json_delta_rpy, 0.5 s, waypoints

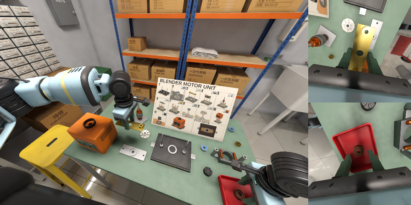R 330 -293 851, 0 0 -100, 99 -11 0, 46. L 464 189 962, -1 0 -100, -99 10 1, 40. Base. Head 12 40. Camera 187 17 1344, 75 15 -64, 20 -98 0

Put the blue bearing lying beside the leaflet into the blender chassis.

{"right": {"position": {"x": 139.8, "y": -33.5, "z": 94.8}, "rotation": {"roll": 0.0, "pitch": -0.1, "yaw": 0.4}}, "left": {"position": {"x": 0.1, "y": -0.1, "z": 0.4}, "grip": 0.00}, "base": {"forward": -0.2, "left": -0.2, "turn_left": 0.0}}
